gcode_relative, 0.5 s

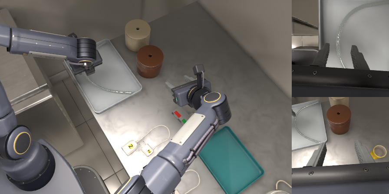R 621 76 211, 12 76 -64, 99 -16 0, 60. L 403 364 74, 2 33 -94, 100 -6 0, 45. Camera 272 -195 948, 28 34 -90, 84 -54 6

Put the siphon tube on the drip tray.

T1 G91 G1 X-0.1 Y-0.4 Z0.1
T2 G91 G1 X-1.3 Y-21.3 Z64.4 A0.1 B-0.1 C-0.1 S62.3
